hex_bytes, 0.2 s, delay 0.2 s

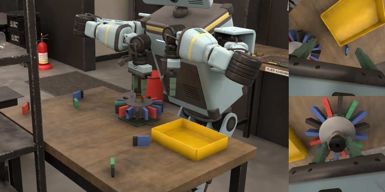R -11 547 1681, -1 100 0, -59 0 81, 52. L 117 477 1504, 0 100 0, -6 0 -100, 110. Base. Camera 682, 1 32 95, 100 -2 0

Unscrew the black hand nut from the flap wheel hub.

8008008007FC7FBB31E45800800800800800800000800800800
